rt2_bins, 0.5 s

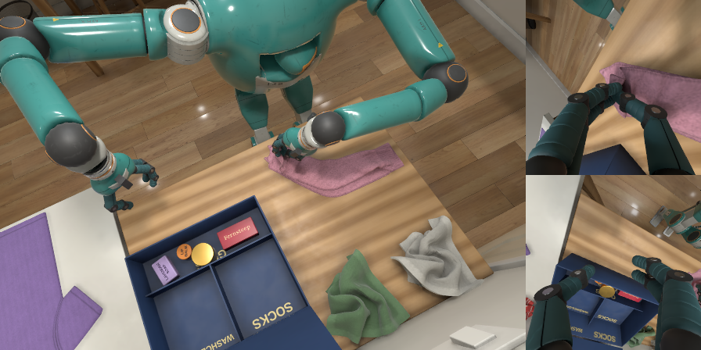R 370 -460 189, -1 1 -100, -58 82 1, 52, tips 0 -35 145, 12 34 147, -12 34 147. L 331 -99 46, -36 -34 -87, 65 58 -50, 0, tips 0 6 145, 12 4 144, -12 -4 148. Base. Camera 719 -216 852, -39 5 -92, 34 94 -9

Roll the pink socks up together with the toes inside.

0 128 128 128 128 128 128 149 128 128 128 128 128 128 128 128 128 140 139 120 97 162 125 255 128 128 128 128 128 128 128 128 128 128 128 128
